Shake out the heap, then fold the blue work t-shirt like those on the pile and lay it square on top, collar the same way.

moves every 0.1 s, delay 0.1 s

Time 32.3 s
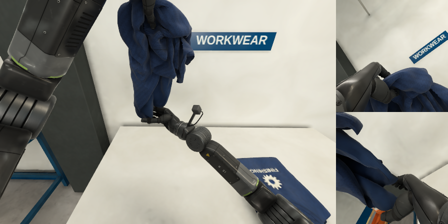C529 R479568371401488502502500600082t515499624i521595625m504596625r488596622l472598606e577607295 L490489365509570571492572431010t517474625i522449626m507450627r487451622l473451610e430530308 E500529

Rt500505500i500496500m500495500r500495500l500496502
Rt500505500i500496500m500495500r500495500l501491504
Rt500505500i500495500m500495500r500495500l501486503
Rt500505500m500495500r500495500l500491501
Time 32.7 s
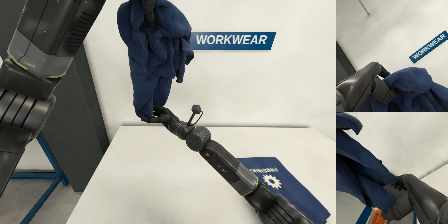C529 R479568371401488502502500600071t515505624i521590626m504590625r488590622l472593608e577607295 L490489365509570571492572431010t517474625i522449626m507450627r487451622l473451610e430530308 E500529

Rt500505500i500496500m500495500r500495500l500496500
Rt500504500i500495500m500495500r500495500l500496500
Rt500504500i500495500m500495500r500495500l500495500
Rt500504500i500495500m500495500r500495500
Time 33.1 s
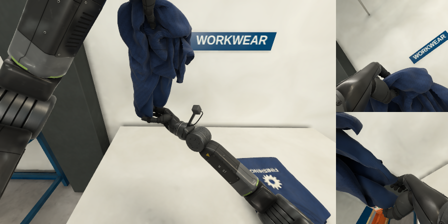C529 R479568371401488502502500600058t515510624i521584625m504584625r488583622l473582609e577607295 L490489365509570571492572431010t517474625i522449626m507450627r487451622l473451610e430530308 E500529

Rt500504500i500495500m500495500r500495500l500496500
Rt500504500i500495500m500495500r500495500l500495500
Rt500504500i500495500m500495500r500495500l500495500
Rt500504500i500495500m500495500r500495500l500495500
